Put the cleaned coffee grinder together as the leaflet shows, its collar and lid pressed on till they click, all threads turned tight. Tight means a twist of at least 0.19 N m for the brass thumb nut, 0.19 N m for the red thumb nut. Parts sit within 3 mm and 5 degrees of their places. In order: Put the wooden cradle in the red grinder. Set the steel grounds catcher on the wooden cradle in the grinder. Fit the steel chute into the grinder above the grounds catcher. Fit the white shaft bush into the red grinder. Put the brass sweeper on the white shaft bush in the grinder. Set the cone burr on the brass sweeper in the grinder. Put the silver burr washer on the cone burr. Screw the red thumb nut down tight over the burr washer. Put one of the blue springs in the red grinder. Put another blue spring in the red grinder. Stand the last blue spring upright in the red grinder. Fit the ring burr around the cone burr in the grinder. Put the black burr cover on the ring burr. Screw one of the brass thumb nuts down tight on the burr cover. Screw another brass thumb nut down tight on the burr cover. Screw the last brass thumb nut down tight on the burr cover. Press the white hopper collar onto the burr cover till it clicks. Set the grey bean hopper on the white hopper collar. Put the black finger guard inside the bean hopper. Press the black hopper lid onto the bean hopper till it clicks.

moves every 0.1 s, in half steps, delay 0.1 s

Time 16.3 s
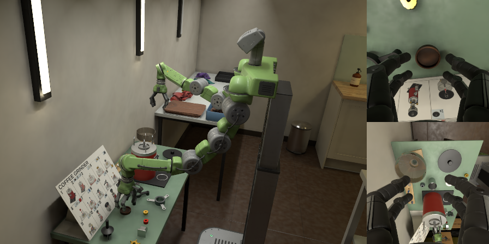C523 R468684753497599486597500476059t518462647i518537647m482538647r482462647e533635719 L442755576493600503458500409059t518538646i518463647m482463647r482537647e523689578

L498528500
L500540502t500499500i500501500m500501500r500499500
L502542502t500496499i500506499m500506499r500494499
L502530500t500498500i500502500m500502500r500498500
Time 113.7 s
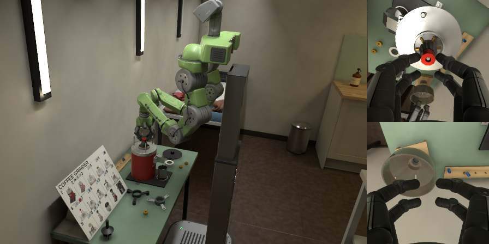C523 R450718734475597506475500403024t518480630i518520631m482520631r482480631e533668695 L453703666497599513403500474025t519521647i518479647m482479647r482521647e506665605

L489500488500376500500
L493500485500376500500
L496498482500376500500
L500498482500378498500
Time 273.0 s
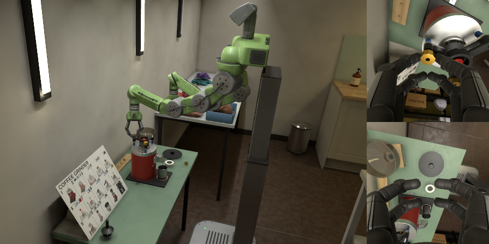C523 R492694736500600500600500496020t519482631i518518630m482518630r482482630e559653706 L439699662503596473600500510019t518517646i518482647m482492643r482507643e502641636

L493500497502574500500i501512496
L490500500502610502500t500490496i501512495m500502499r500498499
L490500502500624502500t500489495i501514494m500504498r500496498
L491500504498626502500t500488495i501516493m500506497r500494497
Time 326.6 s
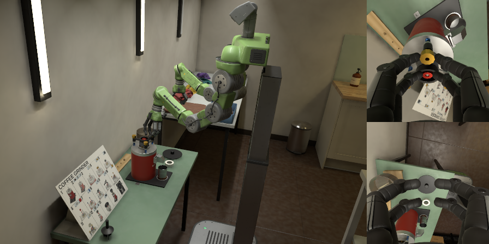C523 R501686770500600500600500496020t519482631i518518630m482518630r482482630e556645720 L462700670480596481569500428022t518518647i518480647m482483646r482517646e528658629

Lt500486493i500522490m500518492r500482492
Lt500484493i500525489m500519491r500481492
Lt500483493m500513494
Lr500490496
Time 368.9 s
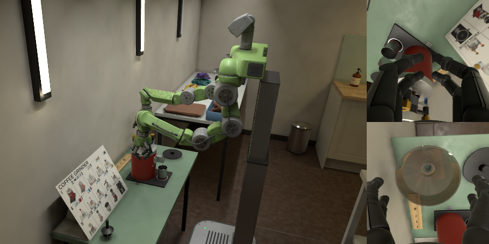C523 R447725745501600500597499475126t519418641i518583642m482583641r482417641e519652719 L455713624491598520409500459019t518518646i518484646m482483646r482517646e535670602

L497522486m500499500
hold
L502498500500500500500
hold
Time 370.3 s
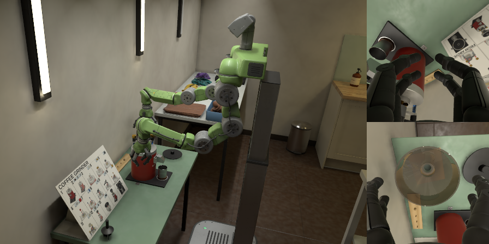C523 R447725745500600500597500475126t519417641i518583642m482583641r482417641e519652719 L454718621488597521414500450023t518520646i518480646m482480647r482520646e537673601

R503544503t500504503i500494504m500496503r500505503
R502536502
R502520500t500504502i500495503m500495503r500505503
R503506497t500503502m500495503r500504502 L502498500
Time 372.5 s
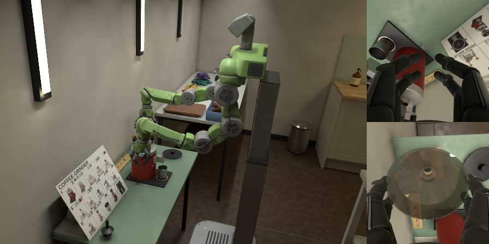C523 R447722744500600500597500475126t519428647i518572647m482571647r482429646e520653718 L454718621488597521414500450023t518520646i518480646m482480647r482520646e537673601

R512414401
R511412397
R511410395
R511410395498498498500
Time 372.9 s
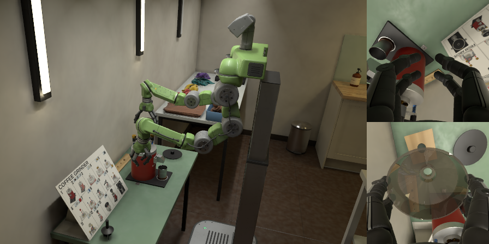C523 R449705726499600501597501475126t519428647i518572647m482571647r482429646e524654709 L454718621488597521414500450023t518520646i518480646m482480647r482520646e537673601

R511412395
R511414395
R511414395e500434455 Le498502500
R511414393
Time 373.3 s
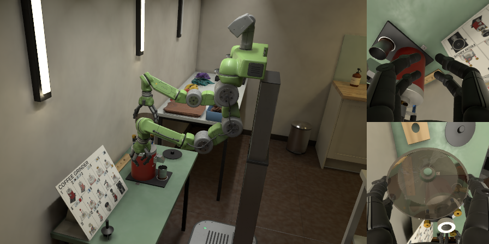C523 R451687704499600500597501475126t519428647i518572647m482571647r482429646e525647699 L454718621488597521414500450023t518520646i518480646m482480647r482520646e537673601

R512416391
R512422389
R511434387
R509452387
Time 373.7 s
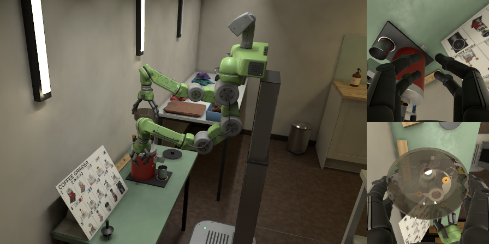C523 R453671682500600500597500475126t519428647i518572647m482571647r482429646e526634689 L454718621488597521414500450023t518520646i518480646m482480647r482520646e537673601

R508482408
R506504437500500500500
R505510470
R502502491
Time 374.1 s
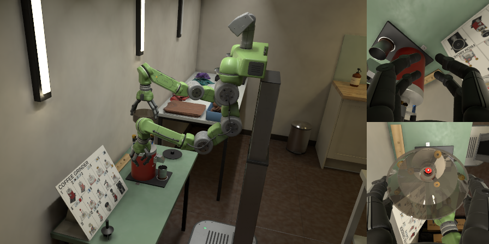C523 R454666662500600501597500475126t519428647i518572647m482571647r482429646e524630680 L453718620488597521414500450023t518520646i518480646m482480647r482520646e537673601

hold
Re509476504
hold
R504498501
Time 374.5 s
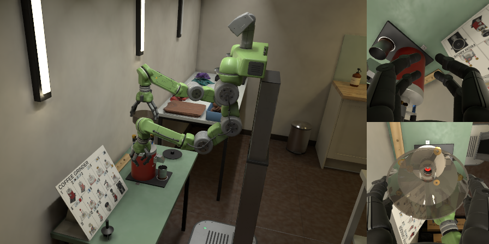C523 R454667661500600500597500475126t519428647i518572647m482571647r482429646e524631680 L453718621488597521414500450023t518520646i518480646m482480647r482520646e537673601

R505500503t500514504i500480505m500478505r500526506
R505502505
R503506505
R503514505e501510504
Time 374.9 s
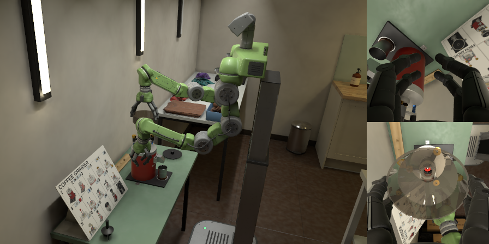C523 R454667661500600500597500475126t519428647i518572647m482571647r482429647e524631680 L453718621488597521414500450023t518520646i518480646m482480647r482520646e537673601

R503522503e503512503
R504524501e505512503
R504518501
R504508501
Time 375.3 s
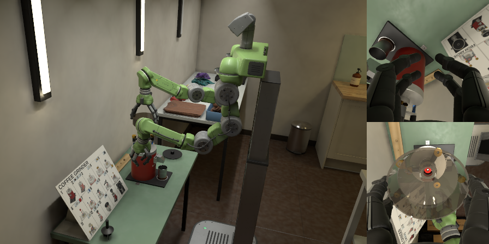C523 R454671662500600500597500475126t519428647i518572647m482571647r482429647e525634680 L453718621488597521414500450023t518520646i518480646m482480647r482520646e537673601

hold
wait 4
R503498503
hold
hold
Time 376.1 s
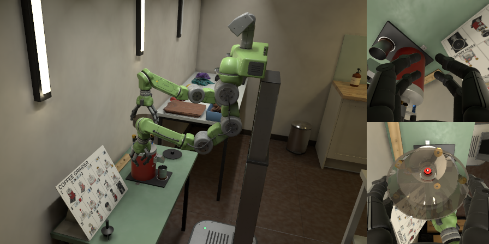C523 R454673662500600500597500475126t519428647i518572647m482571647r482429647e525635680 L453718621488597521414500450023t518520646i518480646m482480647r482520646e537673601

hold
Rt500507502i500491503m500489503r500513503
Rt500501500i500500501m500500501r500500501
Rt500499500i500501500m500501500r500499500
Rt500498500i500501500m500501500r500499500
Rt500498500m500501500r500499500
Rt500498499i500501499m500501499r500498499
Rt500495497i500504497m500504497r500495497
Ri500505497m500504498r500495498
Rt499498498i500503498
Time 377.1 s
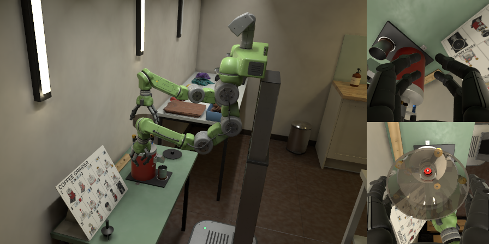C523 R454673662500600500597500475126t519423645i518576645m482575645r482424645e525635680 L453718621488597521414500450023t518520646i518480646m482480647r482520646e537673601

Rt499500500r500499500
hold
hold
R502486502t500498499i500502499m500502499r500499499 L498502484500490500500
R502464502e498466500 L490508455500470500500e499504496
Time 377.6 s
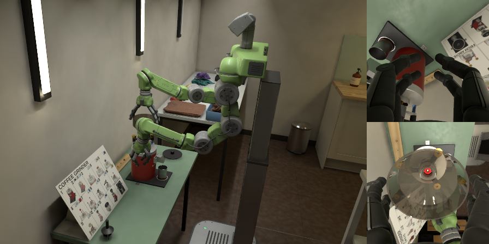C523 R454673662500600500597500475126t518421644i518579644m482579644r482421644e525635680 L453718620487597521414500449023t518520646i518480646m482480647r482520646e537673601

R502446502i500502499r500498499e498446502 L480512422500450500500e499506494
R504440501m500501499 L472518396500434500500
R504454501 L469522380500426500500
R502476502e498474500 L468522376498424500500
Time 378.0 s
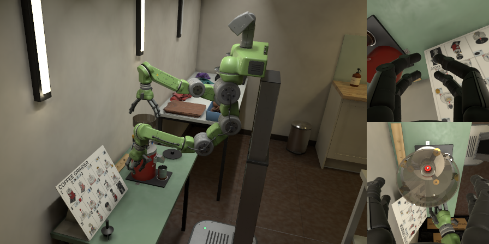C523 R454662662500600500597500475126t518419643i518580643m482581643r482419643e525626680 L448722603481597516439501421023t518520646i518480646m482480647r482520646e537674599

R502494502 L466522377498422500500
L466522377498420500500
L466520377498420500500
L468520376498422500500
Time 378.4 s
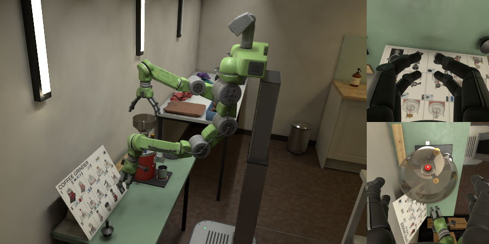C523 R454661662500600500597500475126t518419643i518580643m482581643r482419643e525622681 L440727576476597503491501400023t518520646i518480646m482480647r482520646e531675594

L468520376498422500500
L466520377498422498500
L464520377498422498500
L464520377496422501500
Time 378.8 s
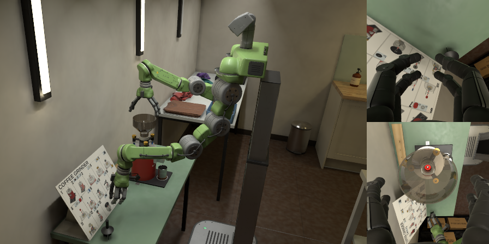C523 R454661662500600500597500475126t518419643i518581643m482581643r482419643e525623681 L433732550479597490545501411023t518520646i518480646m482480647r482520646e520672585

L468516388496430501500
L476512411498444500500
L485506444498462502500
L495500477498482502500
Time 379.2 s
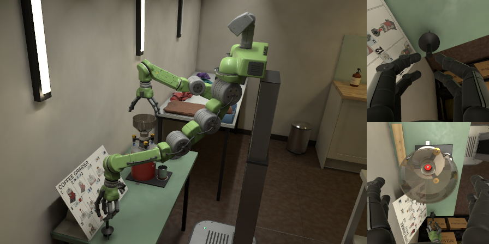C523 R454661662500600500597500475126t518419643i518581643m482581643r482419643e526623681 L427736528486597482580500440023t518520646i518480646m482480647r482520646e505662574

hold
hold
hold
hold
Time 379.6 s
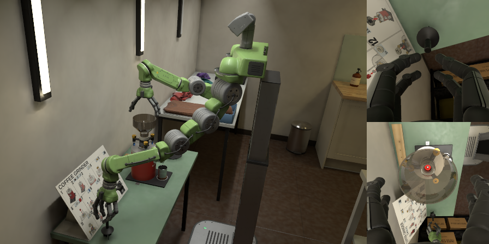C523 R454661662500600500597500475126t518419643i518581643m482581643r482419643e526623681 L426736527486597480582500443023t518520646i518480646m482480647r482520646e503660572

hold
R502498500 L501498504
L503496503
hold
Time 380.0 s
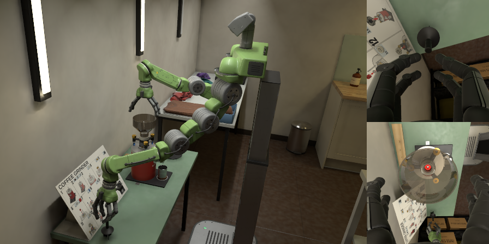C523 R454661662500600500597500475126t518419643i518581643m482581643r482419643e525622681 L426736527486597480582500443023t518520646i518480646m482480647r482520646e503659572

hold
hold
L502516502
L502534502t500497500i500502500m500503500r500497500
L503542503t500498499i500503499m500504499r500497499
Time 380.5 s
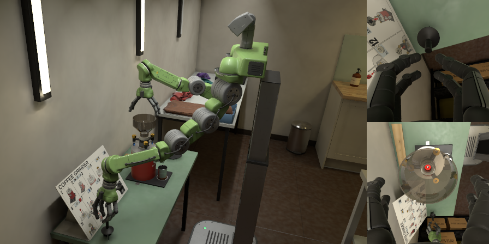C523 R454661662500600500597500475126t518419643i518581643m482581643r482419643e525622681 L426737527486597480582500443023t518520646i518480646m482480647r482520646e503659572

L502534502t500494498i500509497m500509497r500491497
L505520503t500499500i500501500m500501500r500499500
Lt500497500i500505499m500505499r500495499
Lt500501502i500498502m500497502r500502502
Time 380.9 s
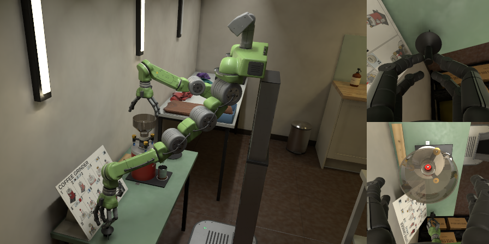C523 R454661662500600500597500475126t518419643i518581643m482581643r482419643e525622681 L426745527487597480582500443013t518515645i518486645m482486645r482514645e500657571

Lt500498500i500503500m500503500r500497500
Lt500494498i500508497m500508497r500492497
Lt500489496i500516494m500516494r500484494
Lt500489496m500514494r500486494
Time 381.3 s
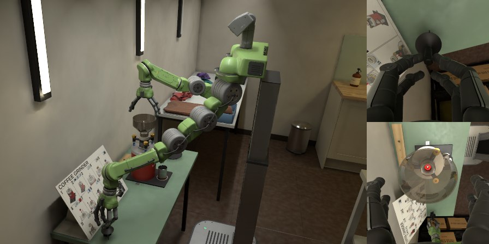C523 R454661662500600500597500475126t518419643i518581643m482581643r482419643e525622681 L426745527486597480582500443011t518514646i518487645m482488645r482512645e501658571

L502496502
Lt500490496i500514495r500492497
hold
hold
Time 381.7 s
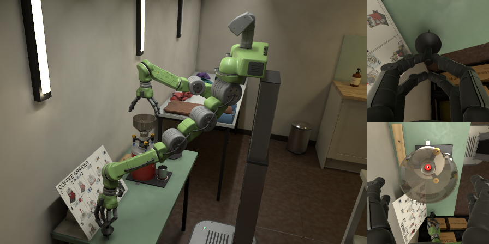C523 R454661662500600500597500475126t518419643i518581643m482581643r482419643e525622681 L426745527486597480582500443009t518513646i518488645m482494643r482506643e500658571

hold
hold
L504496501
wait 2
L504466501
L505438503
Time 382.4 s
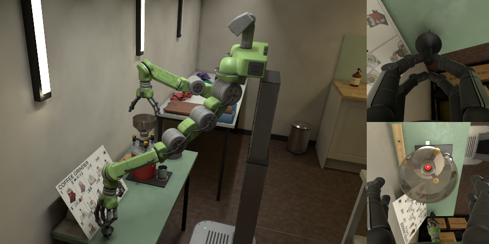C523 R454661662500600500597500475126t518419643i518581643m482581643r482419643e525622681 L426745527486597480582500443009t518513646i518488646m482494643r482506643e501658571

L505424503
L505432503
L502456502
L502482500
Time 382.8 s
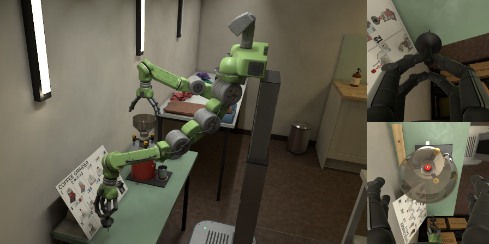C523 R454661662500600500597500475126t518419643i518581643m482581643r482419643e525622681 L426731527486597480582500443009t518513646i518488646m482494643r482506643e504660573

hold
hold
hold
L503496503
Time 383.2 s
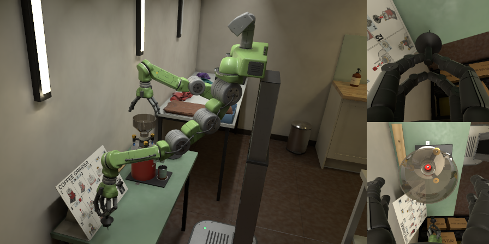C523 R454661662500600500597500475126t518419643i518581643m482581643r482419643e525622681 L426730527486597480582500443009t518513646i518488646m482494643r482506643e504660573

hold
L503496503
hold
hold
B500499500
